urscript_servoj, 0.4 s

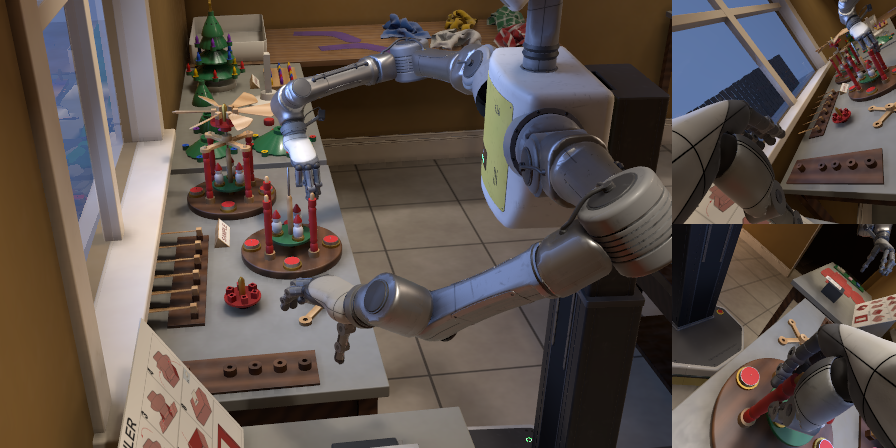R joints 32 76 -38 104 116 -78 -80, 491 -394 144, -3 0 -100, -27 96 1, 14, tips 16 36 134, 26 67 136, 7 66 135, -11 47 60. L joints -3 106 -35 129 32 15 39, 472 351 253, 27 -32 -91, -58 70 -42, 104, tips 9 10 133, 25 -112 135, 6 -113 135, -11 -113 131. Torso joints 776. Base. Camera 468 1440 1015, -2 -89 -47, -100 3 -2
servoj([0.5583, 1.3307, -0.6652, 1.8157, 2.0302, -1.3568, -1.3901]) # right
rq_move(220) # right
set_thumb([0.016, 0.036, 0.134]) # right
set_index([0.026, 0.067, 0.136]) # right
set_middle([0.007, 0.066, 0.135]) # right
set_ring([-0.011, 0.047, 0.060]) # right
servoj([-0.0607, 1.8510, -0.6024, 2.2469, 0.5556, 0.2700, 0.6868]) # left
rq_move(0) # left
set_thumb([0.009, 0.010, 0.133]) # left
set_index([0.025, -0.112, 0.135]) # left
set_middle([0.006, -0.113, 0.135]) # left
set_ring([-0.011, -0.113, 0.131]) # left
set_torso([0.776])
set_base([0.000, 0.000, 0.0000])

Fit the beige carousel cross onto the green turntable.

servoj([0.6015, 1.3897, -0.6137, 1.8559, 2.1013, -1.4084, -1.3364]) # right
rq_move(160) # right
set_thumb([0.014, 0.023, 0.134]) # right
set_index([0.026, 0.079, 0.136]) # right
set_middle([0.007, 0.079, 0.135]) # right
set_ring([-0.011, 0.043, 0.068]) # right
servoj([-0.0617, 1.8512, -0.6018, 2.2470, 0.5565, 0.2702, 0.6858]) # left
